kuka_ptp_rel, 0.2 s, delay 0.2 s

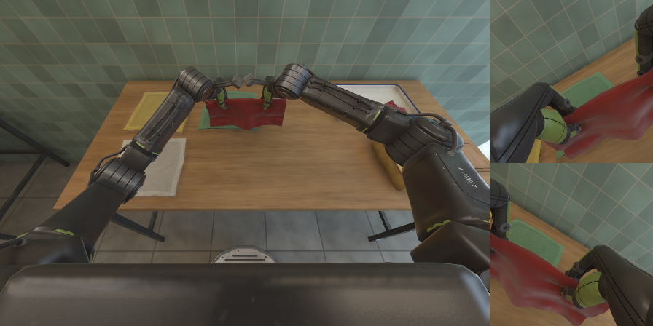R joints 72 28 -75 89 36 -66 67, 627 -74 157, 18 14 -97, 98 -1 18, 2, tips 16 32 125, 24 51 126, 8 46 125, -10 43 56, -22 41 51. L joints 50 17 -41 88 20 -75 44, 631 75 149, 18 -16 -97, -98 0 -18, 0, tips 16 -35 125, 25 -50 125, 6 -46 124, -10 -43 56, -22 -42 51. Torso joints 450. Base. Head 0 57. Camera 95 -1 585, 54 0 -84, 0 -100 0

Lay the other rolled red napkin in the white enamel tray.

R: PTP_REL {A1 0.00, A2 0.02, A3 0.00, A4 0.06, A5 -0.02, A6 -0.03, A7 0.03}
R: GRIP(0.1)
L: PTP_REL {A1 -0.01, A2 0.02, A3 0.00, A4 0.07, A5 -0.01, A6 -0.03, A7 0.02}
SET_base({forward 1.8, left -8.0, turn_left 0.00})
